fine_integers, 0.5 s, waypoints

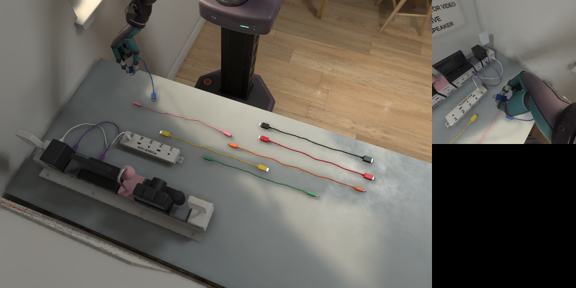R 480 -191 1021, 42 35 -83, 39 -90 -19, 5, tips 18 33 124, 18 60 126, 7 45 62, -10 43 56, -22 42 51. Base. Camera 969 316 1797, -39 -17 -90, -37 93 -1
47962,-19097,102081,-27188,-4788,-7169,456,1755,3328,12447,1780,6034,12615,675,4535,6212,-1019,4291,5581,-2207,4244,5075,0,0,0

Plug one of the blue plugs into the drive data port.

61690,-24155,94378,-29008,-2016,-8225,0,2049,6206,11255,2127,3187,11199,671,4541,6256,-1023,4290,5517,-2144,4157,5144,4,3,0
